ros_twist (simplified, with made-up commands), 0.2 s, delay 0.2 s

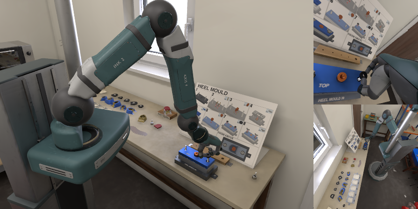R 421 317 85, -3 5 -100, 82 57 0, 8, tips 17 30 106, 18 63 107, 6 44 69. Base. Camera 479 -449 682, -31 85 -43, 94 34 -2

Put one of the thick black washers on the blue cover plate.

twist: {linear: {x: 0.002, y: -0.003, z: -0.011}, angular: {x: 0.05, y: 0.04, z: -0.05}}
gripper: {position: 0.006}
thumb: {thumb_x: 0.000, thumb_y: 0.000, thumb_z: 0.000}
index: {index_x: 0.000, index_y: 0.000, index_z: 0.000}
middle: {middle_x: 0.000, middle_y: 0.000, middle_z: 0.000}
cmd_vel: {linear: {x: 0.000, y: 0.000}, angular: {z: 0.00}}
